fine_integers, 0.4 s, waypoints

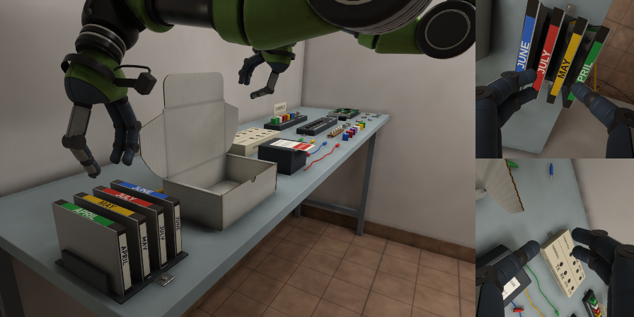R 613 -219 243, 68 -1 -74, 70 -28 65, 36, tips 0 -26 145, 12 27 146, -12 27 146. L 568 273 171, 1 -2 -100, -22 98 -2, 39, tips 0 28 145, 12 -28 146, -12 -28 146. Camera 171 544 315, 51 -81 -30, -84 -54 1
61289,-21873,24318,20669,15346,7956,3596,0,-2572,14469,1152,2735,14621,-1152,2735,14621,56833,27320,17104,-3481,31116,-347,3949,0,2825,14491,1152,-2834,14641,-1151,-2834,14641

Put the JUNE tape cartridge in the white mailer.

60307,-21129,26186,20539,14796,8684,1940,0,-1440,14254,1151,1577,14449,-1152,1577,14449,56201,21934,18027,171,31364,30,2078,0,1996,14543,1151,-1900,14673,-1152,-1900,14673
